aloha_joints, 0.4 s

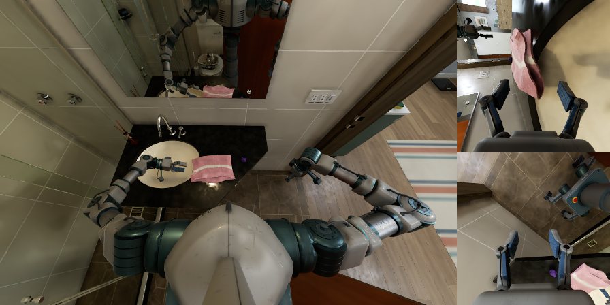R joints 47 77 -63 130 73 -84 8, 326 -335 991, 0 -1 -100, -69 73 0, 58. L joints 26 55 -52 72 138 -71 -22, 412 272 892, -1 -93 -37, 1 37 -93, 87. Torso joints 487. Base. Head 0 62. Camera 51 1 1771, 47 0 -88, 0 -100 0
[0.462, 0.958, -0.901, 1.252, 2.407, -1.246, -0.386, 0.91, 0.819, 1.348, -1.107, 2.266, 1.271, -1.464, 0.140, 0.60, 0.487, 0.000, 0.000, 0.000, 0.000, 1.080]

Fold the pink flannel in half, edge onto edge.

[0.441, 0.888, -0.913, 1.270, 2.405, -1.177, -0.385, 0.91, 0.818, 1.348, -1.108, 2.268, 1.269, -1.463, 0.143, 0.60, 0.487, 0.000, 0.000, 0.000, 0.001, 1.080]
